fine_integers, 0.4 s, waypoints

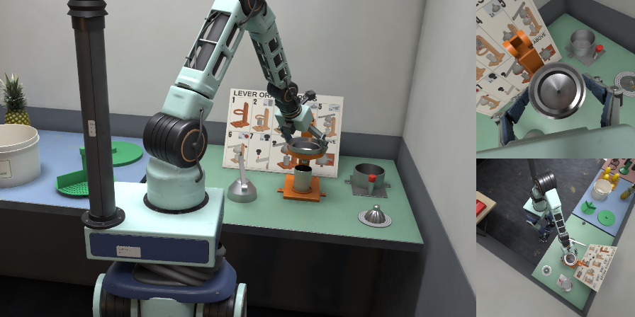R 549 -332 178, 53 -34 -78, -54 -84 0, 120. Base. Camera -994 -190 771, 92 5 -39, 7 -100 4
54925,-33248,17826,26839,-7815,9471,11983,0,0,0

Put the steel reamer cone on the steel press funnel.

54935,-33252,17826,26923,-7805,9290,13799,-11,-2,2
